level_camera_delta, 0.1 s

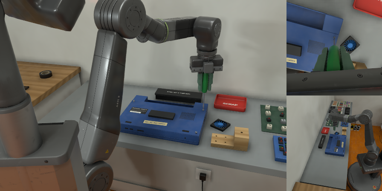R 208 470 920, 0 100 0, 100 0 1, 24. Base. Camera 1438, -3 47 88, 100 5 0

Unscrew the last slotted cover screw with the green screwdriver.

R500500500500445500476 B500500500
